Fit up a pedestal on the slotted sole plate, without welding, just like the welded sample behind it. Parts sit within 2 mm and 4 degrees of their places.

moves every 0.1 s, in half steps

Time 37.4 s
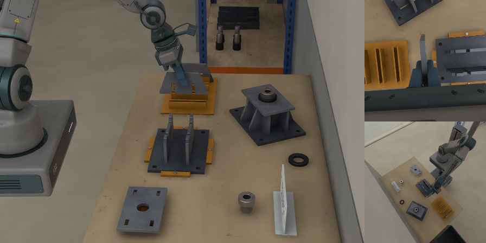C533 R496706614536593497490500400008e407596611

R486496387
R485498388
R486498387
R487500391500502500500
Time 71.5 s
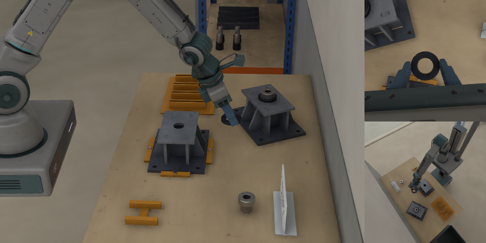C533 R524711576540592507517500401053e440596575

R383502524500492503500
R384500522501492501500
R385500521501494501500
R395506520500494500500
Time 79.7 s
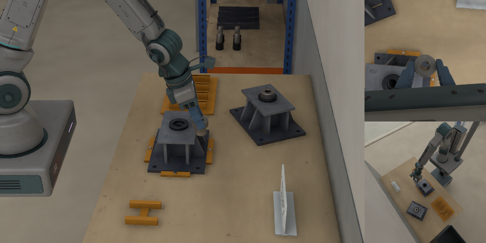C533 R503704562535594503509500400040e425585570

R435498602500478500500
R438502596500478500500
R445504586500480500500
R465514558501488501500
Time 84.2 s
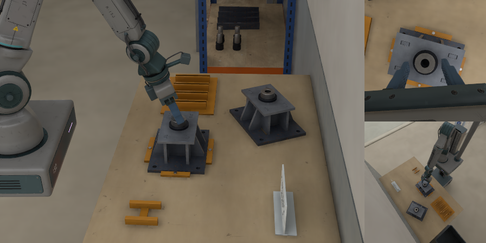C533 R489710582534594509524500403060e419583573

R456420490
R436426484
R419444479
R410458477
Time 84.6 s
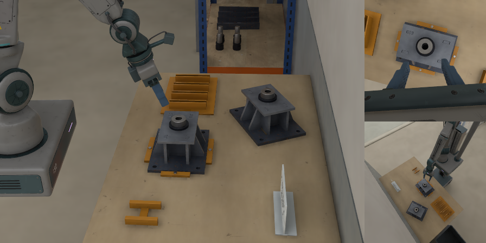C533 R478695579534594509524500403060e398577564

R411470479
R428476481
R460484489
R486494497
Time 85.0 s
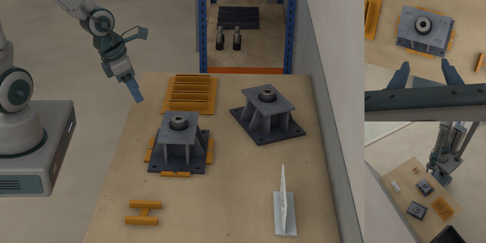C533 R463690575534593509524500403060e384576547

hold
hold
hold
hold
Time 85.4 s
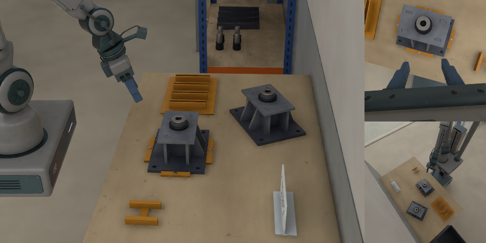C533 R463690576534594508524500403060e384576546

hold
hold
hold
hold
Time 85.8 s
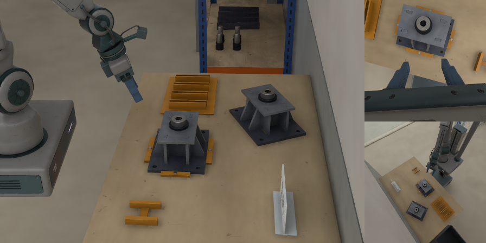C533 R463690576534594508524500403060e384576546

hold
hold
hold
hold
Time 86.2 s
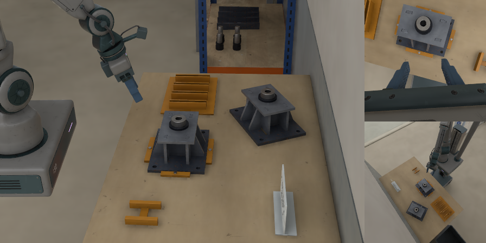C533 R463690576534594508524500403060e384576546

done
